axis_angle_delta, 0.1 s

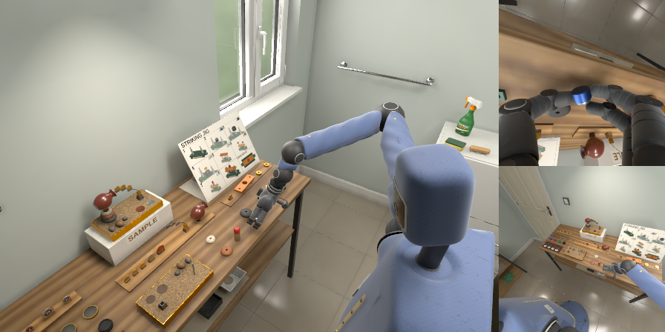R 641 -309 23, 32 26 -91, -27 95 17, 22, tips 0 -25 159, 15 21 161, -15 17 159. Base. Camera 121 515 995, 45 -68 -58, -83 -55 0

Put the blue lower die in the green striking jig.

position: 0.1 0.0 0.2; rotation: 0.50 -0.86 0.12 13.1; gripper: 1.9; thumb: 0.0 0.2 -0.1; index: 0.0 -0.4 -0.2; middle: 0.0 0.1 0.1
